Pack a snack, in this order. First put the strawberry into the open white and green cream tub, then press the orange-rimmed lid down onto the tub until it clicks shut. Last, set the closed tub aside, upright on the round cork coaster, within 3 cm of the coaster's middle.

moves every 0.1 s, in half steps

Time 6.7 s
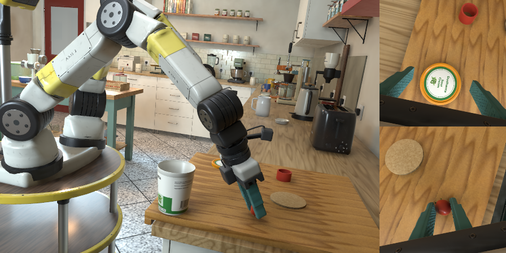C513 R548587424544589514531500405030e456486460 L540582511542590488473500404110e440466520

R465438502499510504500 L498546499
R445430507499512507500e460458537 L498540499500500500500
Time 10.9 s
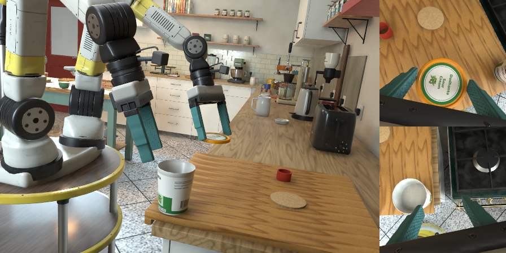C513 R484553405537593496489500401077e397457461 L523560475529590467424501435097e428461524

R436480424499514494535 L459494427499538502500
R437480425497516495500 L460494429499536502500
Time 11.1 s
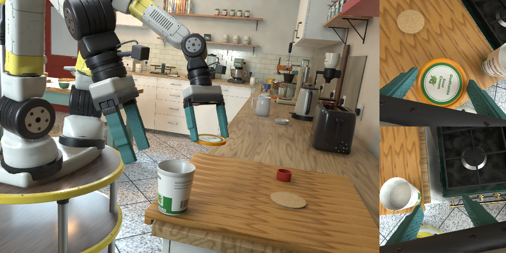C513 R477551397539592494484500401084e395457461 L519559467523590463415500447097e428461523

R436482427497516495500 L459494427499536502500
R439482432498514496500 L459494427500538500500
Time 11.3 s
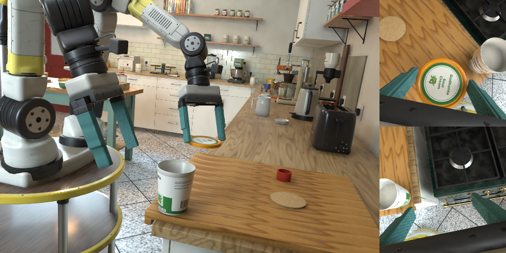C513 R470549388540591491478500403110e395456462 L514559458517590461409500459097e429462522

R454486446500510497500 L459494427498538499500
R470490465500506497500 L459494427497536500500
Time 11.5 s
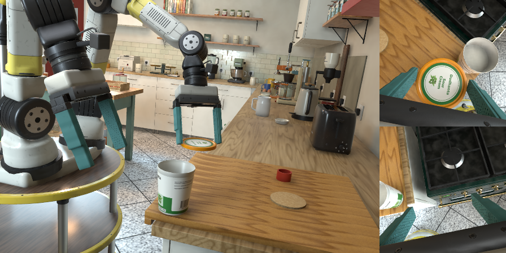C513 R466548383541591489475500403110e394457461 L510558450512590458404500473097e430463519

R484494484 L460494429499536502500
R493498499 L464494434500534500500
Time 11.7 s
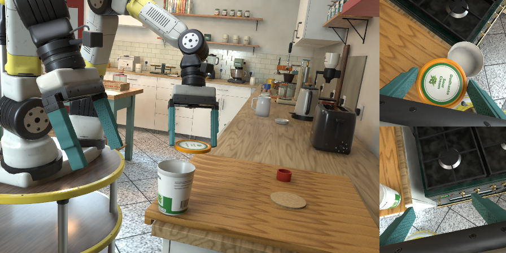C513 R465547381541590489474500403110e393457460 L506558442506590457401500487097e432464516

L471496450498526499500
L480496468497518500500
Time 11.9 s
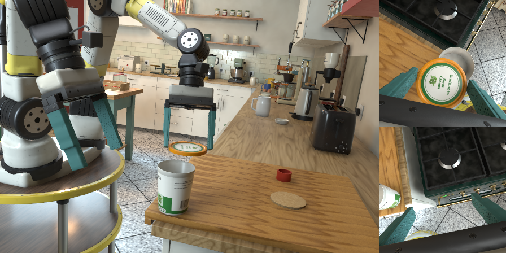C513 R465548381541591489474500403110e394457460 L503558436502590456400500496097e433466514

L489498485
L496498499500502500500
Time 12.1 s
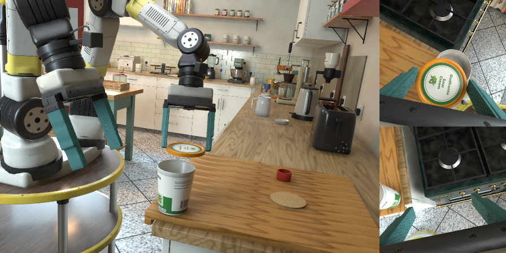C513 R465548381541591489474500403110e394457460 L502558435501590456400500498097e434466513

hold
hold
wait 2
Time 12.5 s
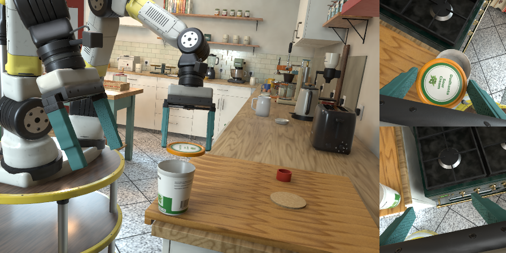C513 R465548381541591489474500403110e394457460 L502557435501590456400500498097e433466513

hold
R498496506 L499498504
hold
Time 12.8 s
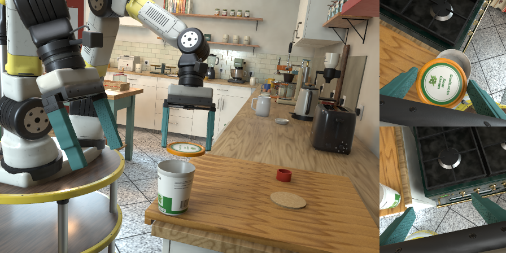C513 R465547381541591489474500403110e394457460 L502557435501590456400500498097e433466513

hold
hold
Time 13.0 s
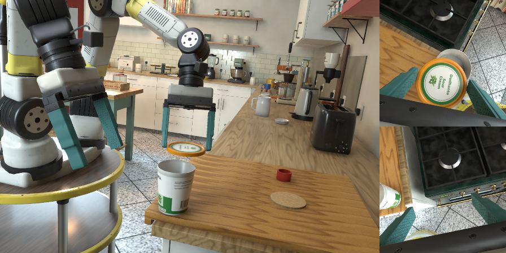C513 R465547382541591489474500403110e394457460 L502557436501590456400500498097e434466513

L488510480493500502500
L477520458487500503500
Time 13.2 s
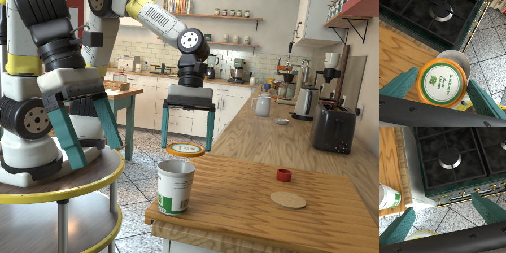C513 R465547382541591489474500403110e394457460 L502558434500589455400499498097e434467512

L479522462486500504500
L485518474486500504500
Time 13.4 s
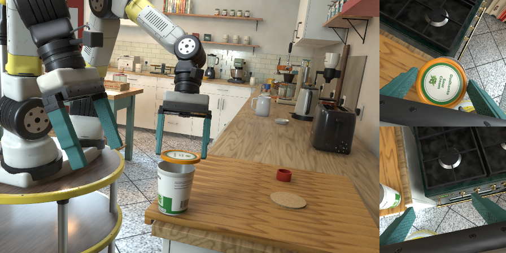C513 R465547381541591489474500403110e394457460 L499561429499587450400498498097e435467512

L490512487
L494506492
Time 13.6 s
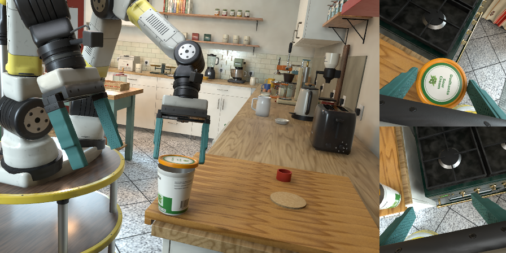C513 R465547382541591489474500403110e394457460 L498563427498585447400496498097e436468512

L492502491
L490500490
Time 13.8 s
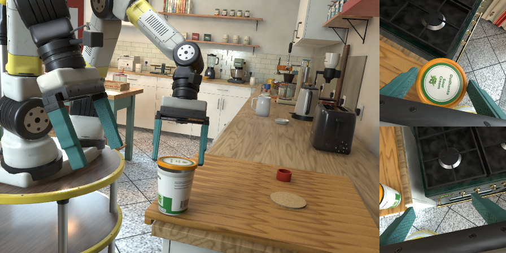C513 R465547382541591489474500403110e394457460 L498563425498585447400496498097e436468511

L495500493505500497500
L497504497511500496500
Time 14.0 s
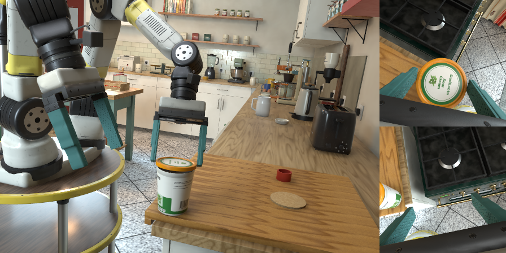C513 R465547382541591489474500403110e394457460 L497564425499586449400498498097e435468509

L497506500512500495500
L497508500514500493500
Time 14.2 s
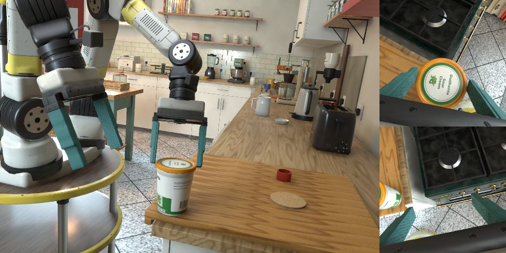C513 R465547382541591489474500403110e394457460 L497564424500588453400499498097e434469507

L499510502
L497512503
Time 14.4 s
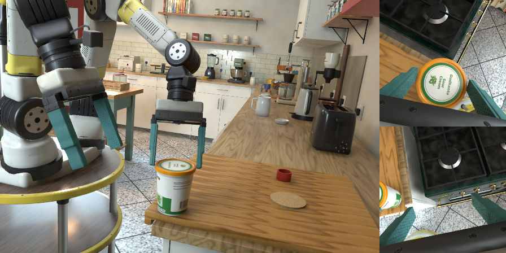C513 R465547381541591489474500403110e394457460 L497565424502590457400501498097e433470505

L499514504
L497518503
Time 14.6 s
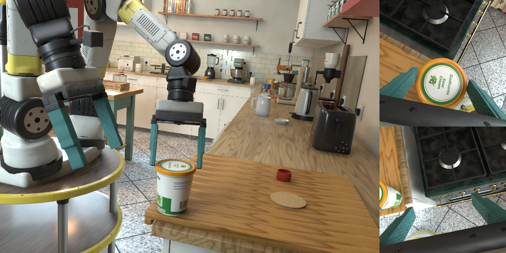C513 R465547382541591489474500403110e394457460 L497566424502590456400501498097e433469505

hold
L499514502
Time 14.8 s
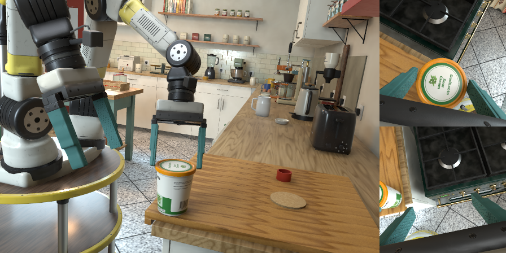C513 R465547382541591489474500403110e394457460 L497566424502590456400501498097e433470505

L499502502
L497488503
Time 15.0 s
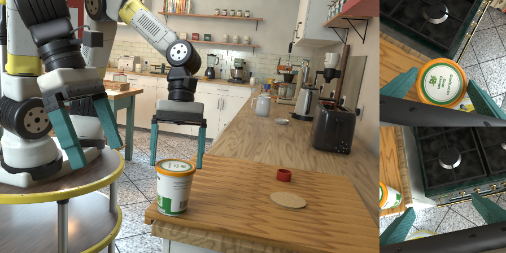C513 R465547382541591489474500403110e394457460 L497566424501590457400501498097e433470505

L497468503
L499448502
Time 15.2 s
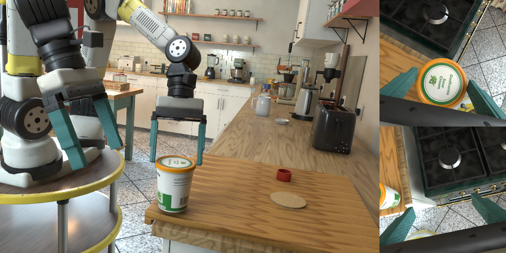C513 R465547381541591489474500403110e394457460 L497562424502590457400501498097e432469506

L499448502
L499456504
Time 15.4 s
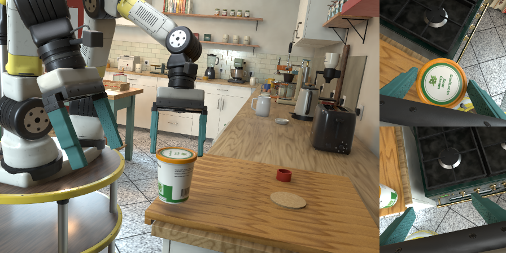C513 R465547382541591489474500403110e394457461 L497557424502590457400501498097e431468507

L499472504
hold
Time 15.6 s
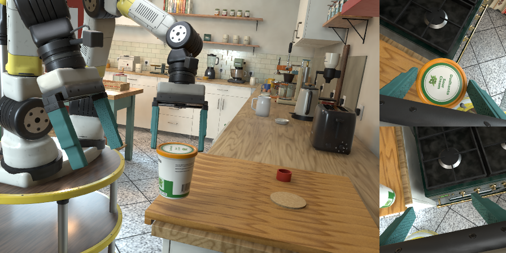C513 R465547382541591489474500403110e394457461 L497555424502590457400501498097e431468508

hold
L497494503
L502494504
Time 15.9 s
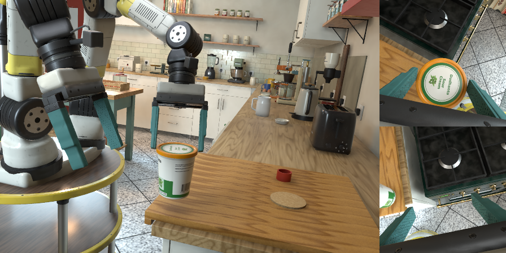C513 R465547382541591489474500403110e394457461 L497555424502590457400501498097e431468508

L525494510498496499500
L553496520500492500500
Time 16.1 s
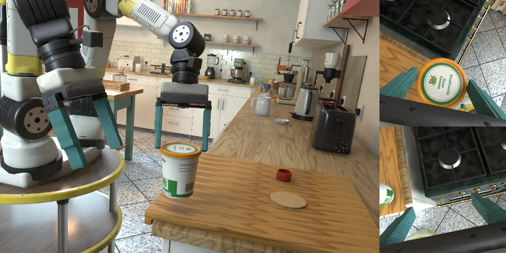C513 R465547382541591489474500403110e394457461 L501555425503590457400502496097e432468508

L580498529500488500500
L594498533498486499500e545526480
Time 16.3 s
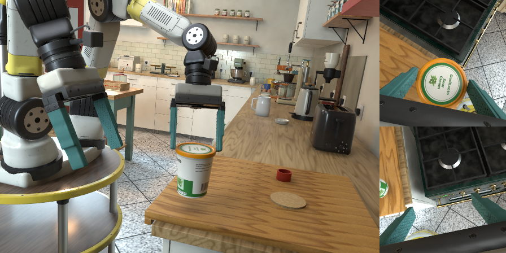C513 R465547382541591489474500403110e394457461 L511555428505590457400501491097e436470506

L602496537498486499500
L602496537500484497500
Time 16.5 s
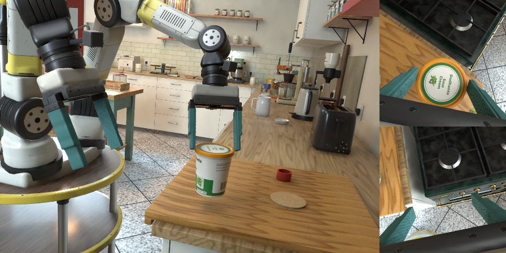C513 R465547381541591489474500403110e394457461 L523555432507590457401501486097e441473504

L602498537500484497500
L603498535498484499500
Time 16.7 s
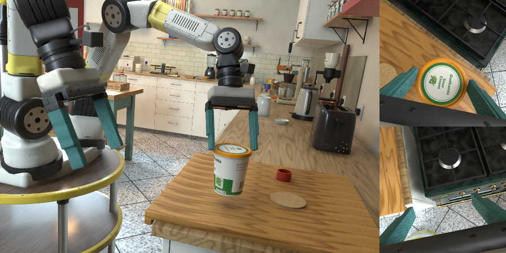C513 R465547381541591489474500403110e394457461 L534556436510590458402502480097e447477503

L604496537498484499500
L602496537498484499500
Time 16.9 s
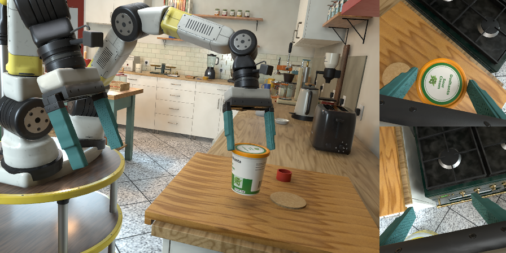C513 R465547381541591489474500403110e394457461 L546556440513590459404502474097e454481503

L602496537498484499500
L603498535498484499500
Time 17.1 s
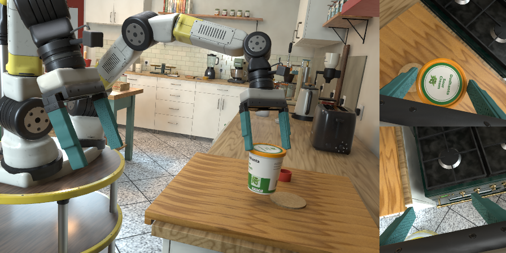C513 R465547381541591489474500403110e394457461 L557556444515590459405501468097e462487503

L601498534500486497500
L593502532500486497500
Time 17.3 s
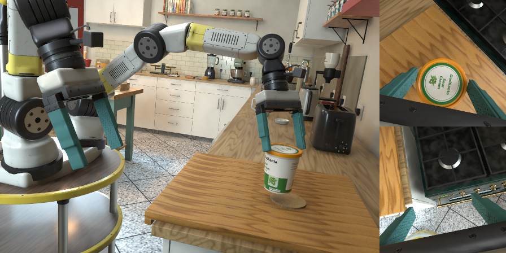C513 R465547381541591489474500403110e394457461 L569556447517590461407502463097e471495503

L561518524498490499500
L530532514
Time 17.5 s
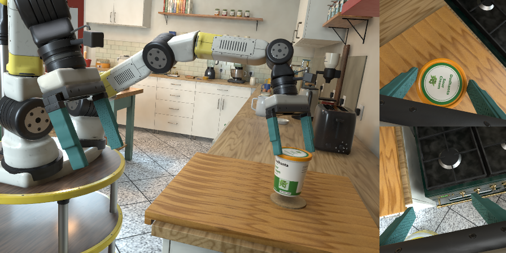C513 R465547382541591489474500403110e394457461 L575560449519590461408502460097e478502505

L509528505498498499500
L500518503
